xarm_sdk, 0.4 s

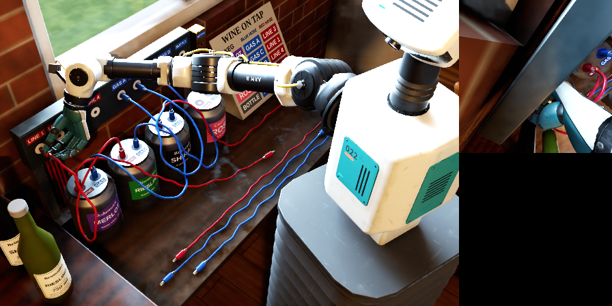R 497 -596 289, 87 27 -42, -39 -15 -91, 8, tips 16 35 125, 21 59 127, 4 56 126, -13 50 122, -28 51 109. Base. Camera 564 379 1187, -36 -59 -72, -86 51 1
arm.set_servo_cartesian([496.7, -596.4, 288.5, -114.9, -1.4, -71.9])
arm.set_gripper_position(69)
arm.move_thumb(16.1, 34.8, 124.9)
arm.move_index(21.3, 59.0, 126.9)
arm.move_middle(4.0, 56.2, 125.9)
arm.move_ring(-13.0, 50.1, 121.9)
arm.move_little(-28.0, 50.6, 108.9)
base.move(0.0, 0.0, 0.0)

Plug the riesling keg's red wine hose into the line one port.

arm.set_servo_cartesian([499.3, -604.1, 289.2, -115.1, 0.1, -72.9])
arm.set_gripper_position(0)
arm.move_thumb(20.4, 75.5, 103.5)
arm.move_index(19.7, 32.4, 114.8)
arm.move_middle(4.7, 43.6, 119.9)
arm.move_ring(-11.7, 44.7, 119.2)
arm.move_little(-27.9, 50.5, 108.9)
base.move(0.2, 0.0, 0.0)
